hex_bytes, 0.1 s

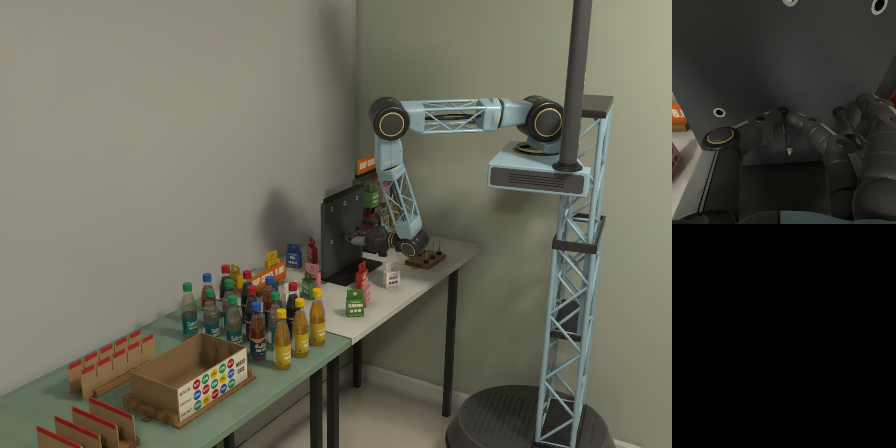R 57 957 2754, -76 13 63, 64 -1 77, 1, tips 0 -13 175, 30 94 176, 0 12 178, -30 94 176. Base. Camera 1901, 0 31 95, 100 0 0

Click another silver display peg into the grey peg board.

80380A7BA800800800FAE8007EB7FE800800800800800800800800800800800800
